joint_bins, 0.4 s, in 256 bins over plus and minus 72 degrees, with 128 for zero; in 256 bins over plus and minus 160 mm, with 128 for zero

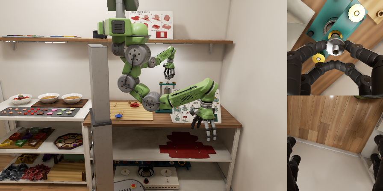R joints 37 -20 64 74 107 163 -21, 379 -423 1014, 0 0 -100, 0 100 0, 126, tips 18 -74 147, 18 74 147, -18 74 147, -18 -74 147. L joints 28 45 33 32 123 143 25, 600 476 1109, -1 1 -100, -33 94 1, 23, tips 19 20 146, 18 -19 146, -18 -5 141, -18 5 141. Torso joints 824. Base. Camera -233 -1229 1522, 31 90 -30, 95 -32 1

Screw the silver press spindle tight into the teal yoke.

128 128 128 128 128 128 128 255 128 128 128 128 128 128 128 128 128 128 128 128 126 119 147 115 133 121 51 17 128 128 128 128 128 128 128 128 128 128 128 128 128 128 128 128
